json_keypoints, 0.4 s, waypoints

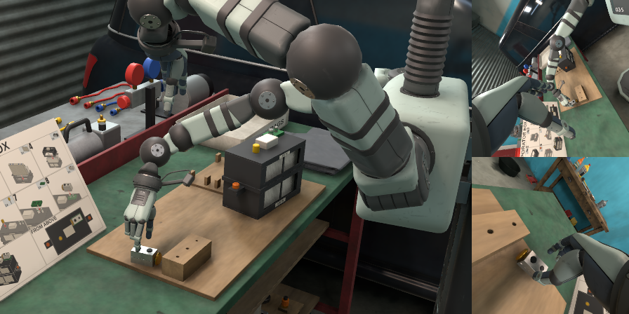R 589 2 69, -1 -1 -100, 1 100 -1, 29, tips 13 11 105, 13 67 105, 5 37 62, -8 34 55. L 443 201 492, 0 -1 -100, -17 98 -1, 81, tips 13 10 103, 18 -89 104, 3 -89 105, -11 -90 102. Camera 63 1171 859, 24 -88 -41, -96 -29 6
{"right": {"points": [590.1, 2.8, 189.0, 589.0, -22.4, 69.2, 589.6, 26.5, 68.9], "thumb": [12.6, 10.5, 104.8], "index": [12.8, 67.3, 105.4], "middle": [5.3, 36.9, 62.0], "ring": [-8.1, 34.1, 54.9]}, "left": {"points": [443.7, 202.6, 612.0, 434.7, 250.8, 491.5, 452.1, 151.7, 492.5], "thumb": [12.6, 10.3, 103.3], "index": [17.7, -89.0, 104.3], "middle": [3.4, -89.5, 105.3], "ring": [-10.6, -90.1, 102.1]}}

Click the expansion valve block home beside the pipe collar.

{"right": {"points": [588.6, 0.2, 159.0, 587.7, -20.5, 39.2, 588.3, 19.5, 38.9], "thumb": [12.7, 16.9, 104.8], "index": [12.8, 59.8, 105.4], "middle": [5.3, 36.9, 62.1], "ring": [-8.2, 34.6, 54.0]}, "left": {"points": [443.6, 201.8, 612.1, 434.3, 250.2, 491.7, 452.5, 151.3, 492.5]}}
